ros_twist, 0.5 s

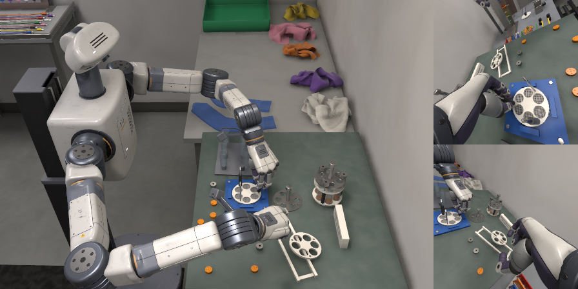R 558 -376 181, 0 30 -95, 82 54 18, 25, tips 16 19 106, 16 74 108, 7 43 74, -10 40 66, -21 39 60. L 549 -94 61, -2 -1 -100, -50 87 0, 3, tips 14 -36 125, 24 -55 126, 6 -55 125, -10 -41 61, -22 -40 55. Camera 495 -1081 1069, -6 76 -65, 100 4 -4

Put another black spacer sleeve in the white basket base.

right_twist: {linear: {x: 0.000, y: 0.000, z: 0.000}, angular: {x: 0.00, y: 0.00, z: 0.00}}
right_gripper: {position: 0.025}
right_thumb: {thumb_x: 0.000, thumb_y: 0.000, thumb_z: 0.000}
right_index: {index_x: 0.000, index_y: 0.000, index_z: 0.000}
right_middle: {middle_x: 0.000, middle_y: 0.000, middle_z: 0.000}
right_ring: {ring_x: 0.000, ring_y: 0.000, ring_z: 0.000}
right_little: {little_x: 0.000, little_y: 0.000, little_z: 0.000}
left_twist: {linear: {x: 0.000, y: 0.000, z: -0.012}, angular: {x: 0.00, y: 0.00, z: 0.00}}
left_gripper: {position: 0.000}
left_thumb: {thumb_x: 0.000, thumb_y: 0.000, thumb_z: 0.000}
left_index: {index_x: 0.000, index_y: 0.000, index_z: 0.000}
left_middle: {middle_x: 0.000, middle_y: 0.000, middle_z: 0.000}
left_ring: {ring_x: 0.000, ring_y: 0.000, ring_z: 0.000}
left_little: {little_x: 0.000, little_y: 0.000, little_z: 0.000}
